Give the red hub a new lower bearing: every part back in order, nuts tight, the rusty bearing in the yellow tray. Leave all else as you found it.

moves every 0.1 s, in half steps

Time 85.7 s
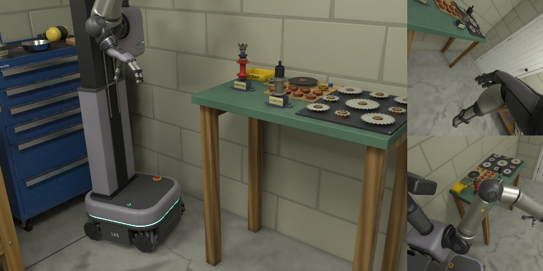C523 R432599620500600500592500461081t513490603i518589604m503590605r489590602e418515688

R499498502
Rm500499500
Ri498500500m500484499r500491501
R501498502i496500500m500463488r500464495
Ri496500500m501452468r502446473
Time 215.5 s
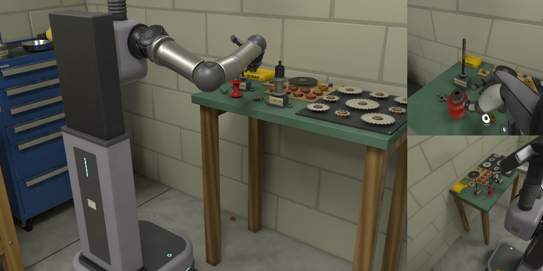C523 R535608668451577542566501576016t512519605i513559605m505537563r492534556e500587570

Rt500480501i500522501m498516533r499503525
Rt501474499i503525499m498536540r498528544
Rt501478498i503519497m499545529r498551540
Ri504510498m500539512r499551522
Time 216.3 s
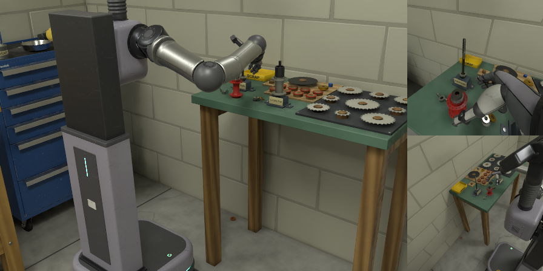C523 R535608668451577542565501576081t513490603i517589604m503589605r490588602e500587570

hold
hold
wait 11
R500528500t500503501i500497501m500497500r500498500
R502556501t500516501i500487501m500489500r500489500
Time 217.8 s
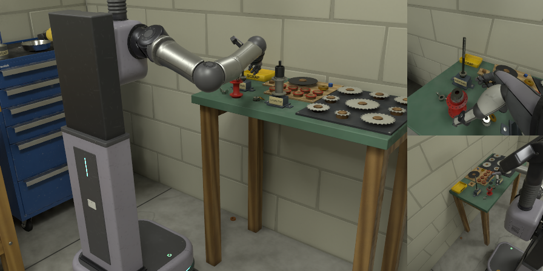C523 R535610668451577542565500576081t513491603i517587605m503588605r490589602e500587570

R504578501t500517501i500485501m500487500r500488500
R501582502t500514500i500488500m500487500r500489500
R491570510i500490499m500487500r500489500
R479554521502500499500t500506500i500496500m500495500r500489500
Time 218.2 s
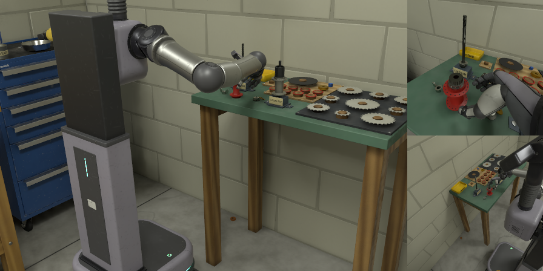C523 R535622668451577542565501576054t513507604i517572605m503574605r490576603e500587570

R469534526i500495500m500495500r500496500
R466518530t500506500i500498500m500499500r500496500
R469510526t500515499i500492500m500496500
R475504522t500504500i500498500m500499500e505498504
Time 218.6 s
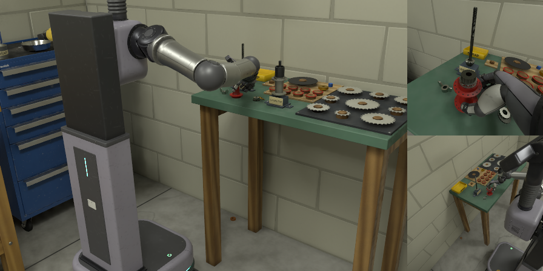C523 R530627673452576542565499576037t513517604i517565605m503569605r490569603e501586571

R483502514t500497500i500501500m500498500e503500503
R491500508e501502502
Re500500500
hold
hold
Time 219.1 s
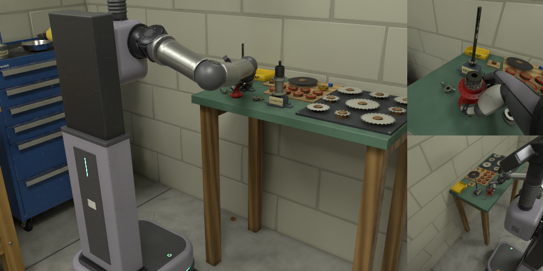C523 R529627674452576543565499576043t513512604i517568605m503567605r490568603e502586571

Rt500504500i500496500m500496500r500495500
Rt500505500i500495500m500495500
Rr500495500
Rt500504500i500495500m500495500r500494500
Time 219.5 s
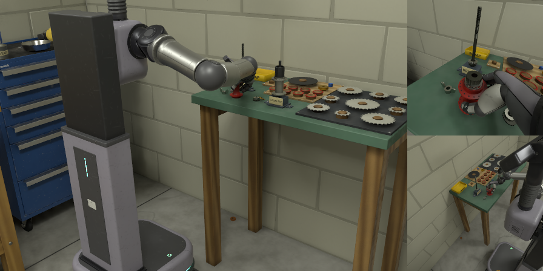C523 R529627674452576543565499576035t513516604i517563605m503563605r490563603e502586571

Rt500503500i500495500m500495500r500494500
Rt500503500i500495500r500494500
Rt500503500i500495500m500495500r500499499
Rt500503500i501495500m500495500
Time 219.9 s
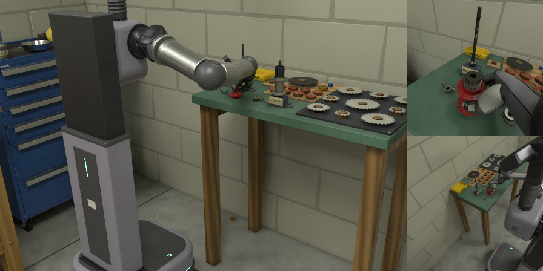C523 R529627674452576543565499576026t513519604i517557605m504557605r490558602e502586571

Rt500503500i501495500
Rt500499500i500495500m500495500r500501500
Ri500499500m500495500
Ri500501500m500495500
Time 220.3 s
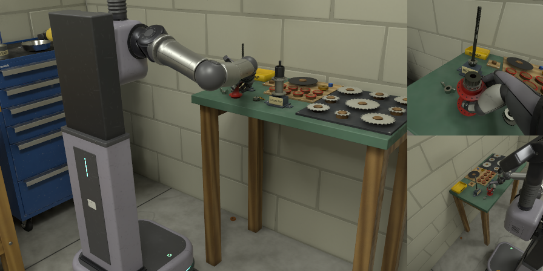C523 R529627674452576543565499576022t513518604i518553605m503552605r490559602e502586571

Rt500507499i500498499m500501500
Rt501516497i500492498m500499499r500499500
Rt501523494i499488497m500497498r500498500
Ri499489496m500494497
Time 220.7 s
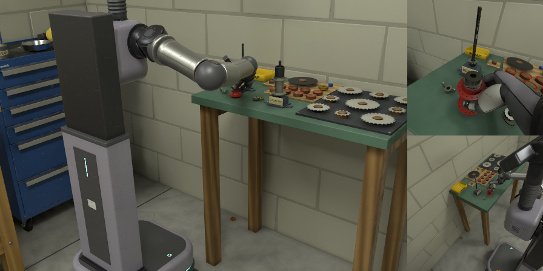C523 R528627674451576543565499576019t513522604i518552605m503553605r490558602e502586571

R499496502t501521493i499488496m500493497r500498500
R499480502r500498500
R499458502i500488496r500498500
R500422506r500498500
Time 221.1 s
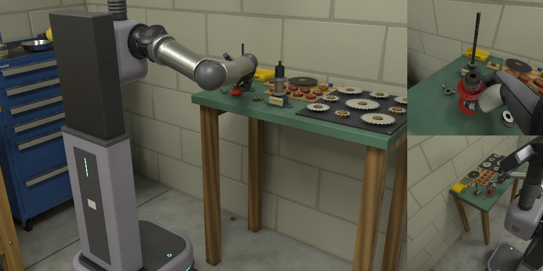C523 R529624674451576543565499576018t512522604i518552605m503553605r490556602e501586571

R500392508
R501372511
R501364511m501492497r500498500
R501360511
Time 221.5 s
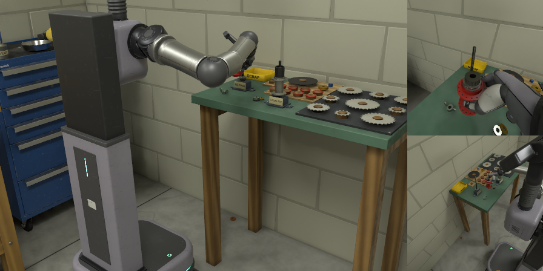C523 R529605675452576543566499576018t512522604i518551605m503553605r490555602e503584572

R501360511
R504364520
R510372536
R518396566
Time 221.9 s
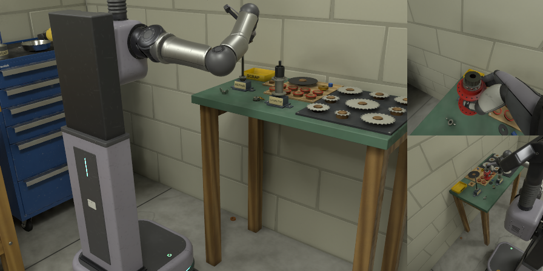C523 R531580679452577542565499576018t512522604i518551605m504553605r490553602e510577577

R527426593
R533462608t503521493r500499500
R531492605
R524520580
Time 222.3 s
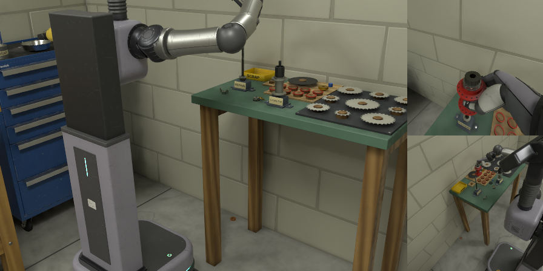C523 R535573694451576542565500576018t513522604i518551605m504553605r490553602e518562590

R516538553
R507534525
hold
R499506502
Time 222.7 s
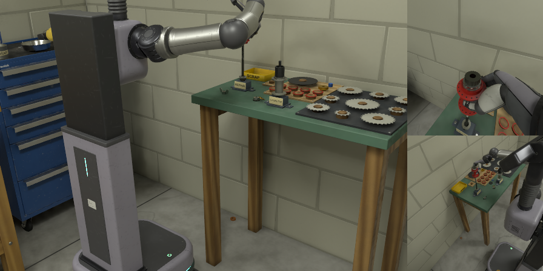C523 R538579701451576542565500576018t513522604i518551605m504553605r490553602e520560594

hold
hold
hold
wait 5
R498500501499500504500
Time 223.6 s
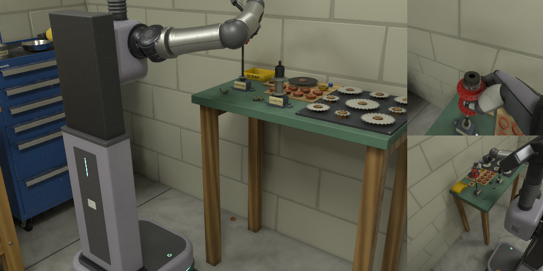C523 R538579701451576543565499576018t513522604i518551605m504553605r490553602e520560594

R499504504500500508500
R499508504500500508500
R499512504t504521493
R498510501
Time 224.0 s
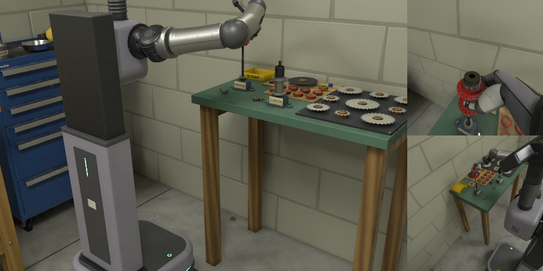C523 R538581701448574542565502576018t513522604i518551605m504553605r490552602e521560595

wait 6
R496496499
hold
hold
hold
R498524499
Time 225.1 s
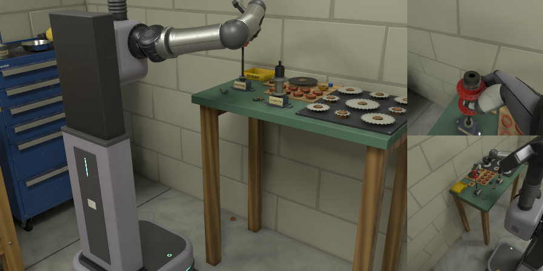C523 R538581701448574542565502576018t514522604i518551605m504553605r490552602e521560595

R498552499
R499574498
R499576498
R499558498
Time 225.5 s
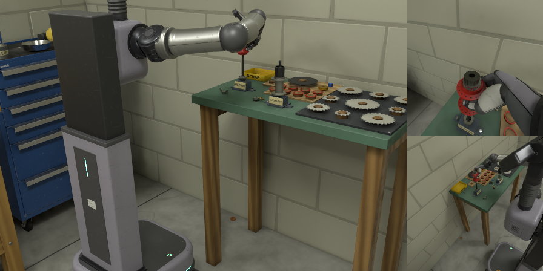C523 R538591701448574542565502576018t514522604i518551605m504553605r490552602e520563594

R498536499
hold
hold
hold
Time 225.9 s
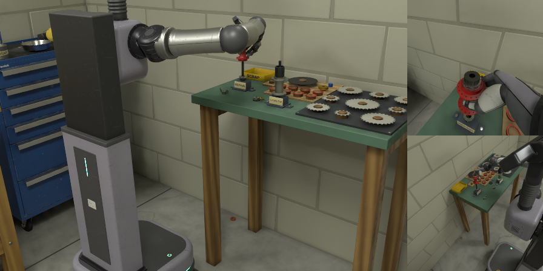C523 R538596701448574543565502576018t514522604i518551605m504553605r490552602e521564594

hold
R498500499t502521493i498487495
R498502499
R498508499i499488496m500493498r500498500
R498514499
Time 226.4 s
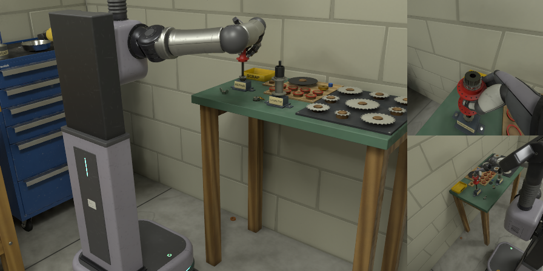C523 R538597701448574542565502576018t514522604i517552605m503553605r490552602e521564594

R498522499
R498528499
R496538499t502520493r500498500
R496544501
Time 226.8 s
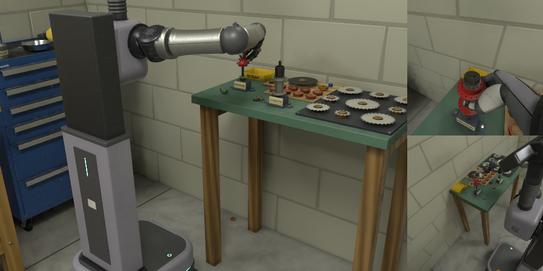C523 R538603701448574542565502576018t513522604i518552605m503553605r490550602e521565594

R496550501
R495550503
R496538501t502520494r500498500
R496524501
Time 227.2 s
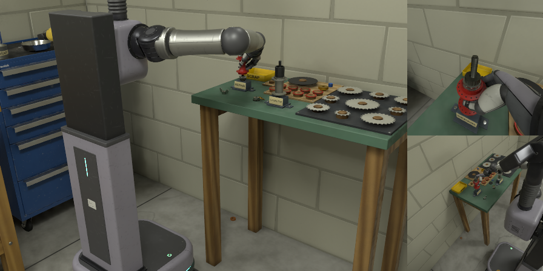C523 R538610701448574542565502576018t513522604i518551605m503553605r490548602e521566595

hold
hold
Rm501493497r500498499
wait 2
R498502499
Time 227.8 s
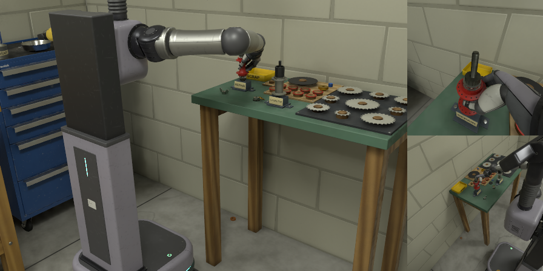C523 R537612701448574542565502576018t513522604i518551605m504553605r490545601e521566595

R498504499502500501500
R498508499
R498508499
R498508499
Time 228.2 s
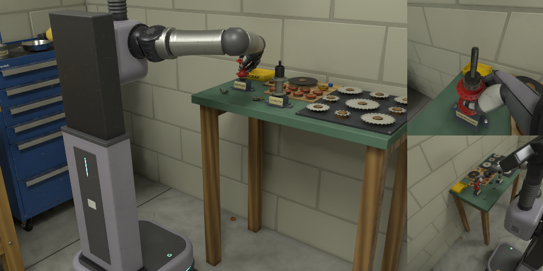C523 R538613701448574543565502576018t513522604i518551605m504553605r490545601e521566595

R498508501
hold
hold
hold
R498514499
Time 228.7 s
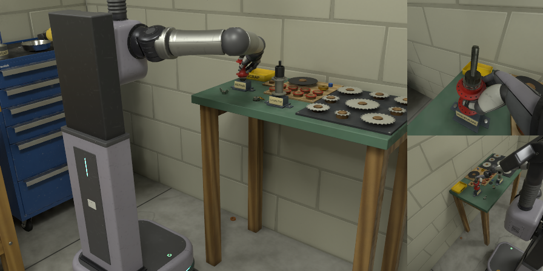C523 R538613701448574543565501576018t514522604i518551605m504552605r490545601e522566595

R498524499
R498532499
R498540499498500499500
R498548499t500521493r500502501
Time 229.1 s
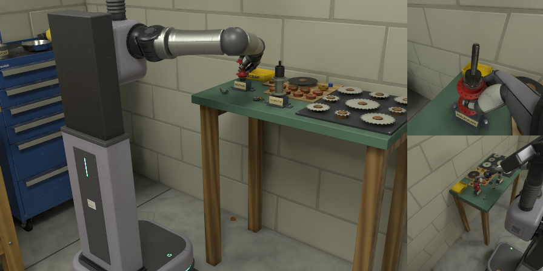C523 R538614701449574545565499576017t515521604i518550605m504552604r490544599e522566596

R498554499
R498554499r499504503
R499548498494500505500r499506504
R499528498
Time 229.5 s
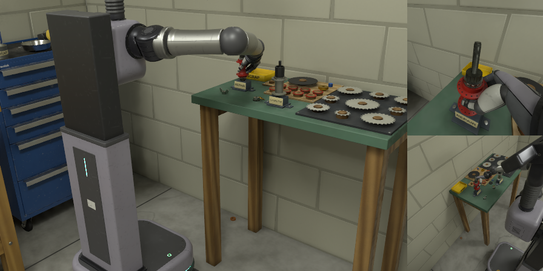C523 R538615702450574545566498575017t516521604i518549605m504551604r491543597e522566596

R499508498
R499504498
R499504498
hold
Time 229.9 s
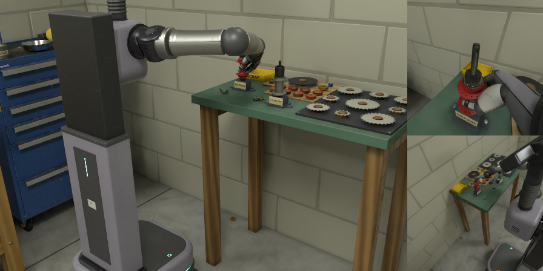C523 R538614702449574544566500576017t515521604i518550605m504552605r491544598e522566596

hold
hold
R498506501498500499500t500521493r499504503
R499506504499500496500
hold
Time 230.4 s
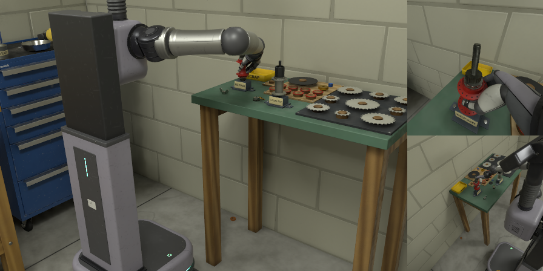C523 R538614702450575544566500575017t515521604i518550605m504552605r490544599e522566596

R497506503
R493506502
R494506500r500503502
R494506498
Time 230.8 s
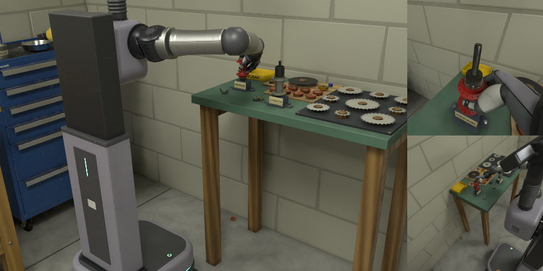C523 R538614702451575544566499575017t515521604i518550605m504552605r490544599e522566596

R495506496
R497506495
R499506496
R501506498
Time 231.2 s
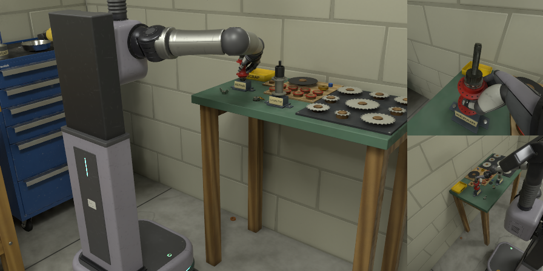C523 R538614702451575544566499576017t515522604i518550605m504552605r491544599e521566595

R502506501
R501506502
R499506504
hold
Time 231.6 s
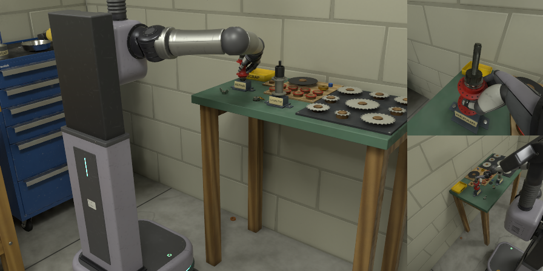C523 R538614702451575544566499576017t515521604i518550605m504552605r491544599e522566596

R498506501
R496506499
hold
hold
hold
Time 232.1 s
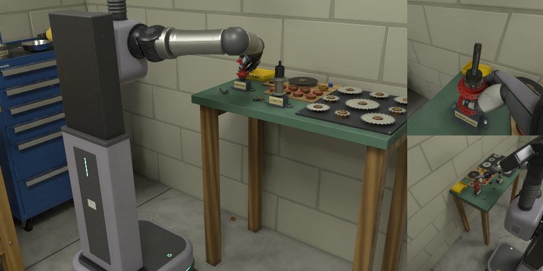C523 R538614702451575544566499575017t515521604i518550605m504552605r491544599e522566595

R498498501499500498500
R498492501497500497500
R498490501497500497500
R496490499t501521494r499501501
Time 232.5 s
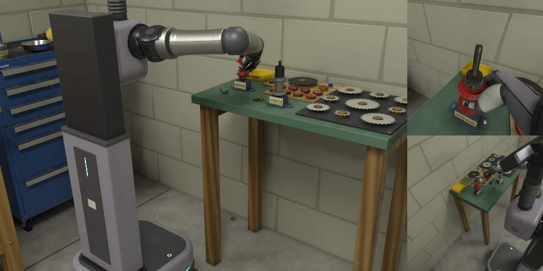C523 R538614702451576543566500576017t514521604i518550605m504552605r491545599e522565596

hold
hold
R498494499501500498500
hold
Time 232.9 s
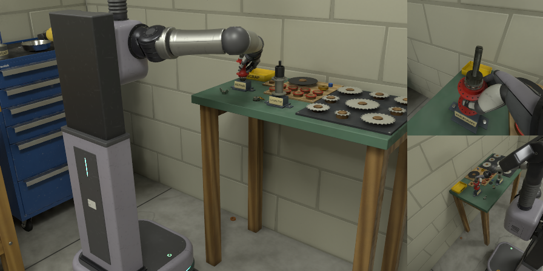C523 R538613702452577542566499575017t514521605i518550605m504552605r490544599e521565595

hold
hold
Rt503521493r501500500
hold
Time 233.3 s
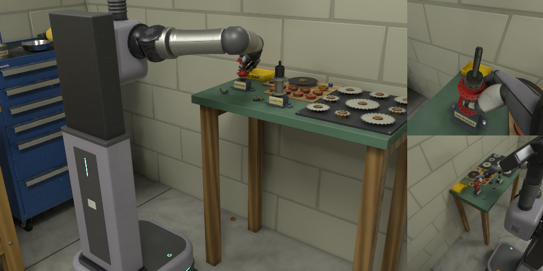C523 R538613702452577542566499575017t514521605i518550605m504552605r490544599e521565595

hold
R498502501499500502500
R498504501
R498506501
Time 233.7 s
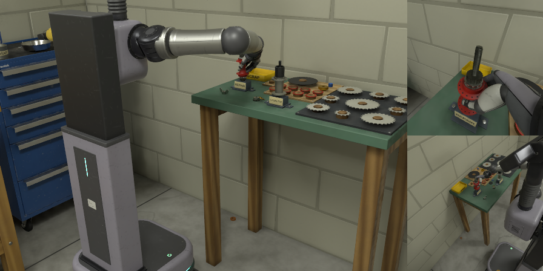C523 R538614702452577542566500575017t516522605i518550605m504552605r491544599e522565596

R498506501498500499500
R498506499
hold
R498504499
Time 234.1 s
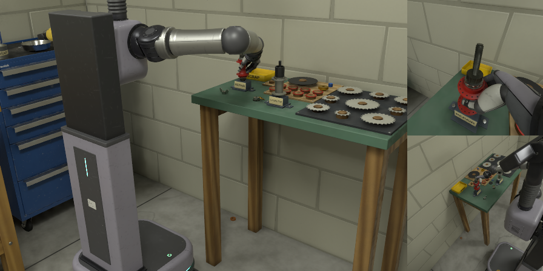C523 R538614702452577542566500575017t516522605i518550605m504552605r491544599e522565596

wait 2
R496506501
R496512501
R496516499t500520494i499490496m499494498r499501500
R496520499
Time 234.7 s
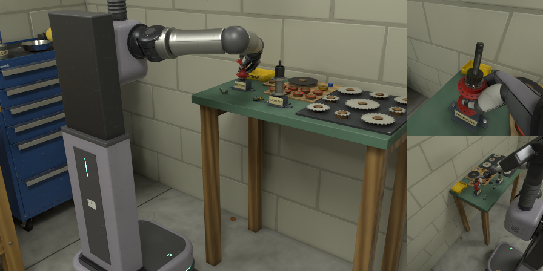C523 R538615702452577542566500575017t516522605i518550605m504552605r491544598e522565596

R498522499
R498528499
R498532499
R496534499t498521493r499507505
